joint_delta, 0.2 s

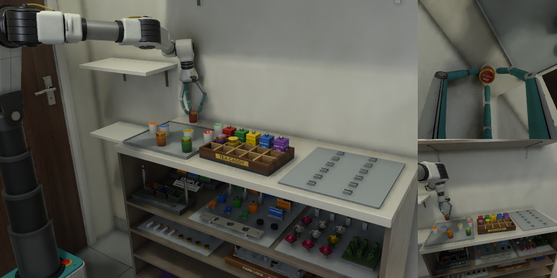R joints 83 33 -103 63 89 -68 -83, 726 -298 58, 8 0 -100, -42 91 -4, 50, tips 0 -31 200, 27 16 199, -27 15 200. Torso joints 499. Base. Camera -730 -1385 604, 77 53 -36, 55 -83 -4

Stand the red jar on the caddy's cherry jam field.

R495497501495498504498489t500506500i496497500m505497500 B500500500
